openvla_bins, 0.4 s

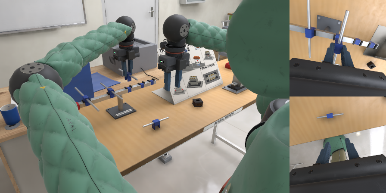R 104 -40 792, 1 88 48, 81 -28 51, 40. L -80 -111 990, 2 88 47, 81 -29 51, 19. Base. Camera 560, -2 -88 -47

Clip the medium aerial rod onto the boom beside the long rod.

128 128 128 128 128 128 92 129 153 142 128 128 128 0 128 128 128
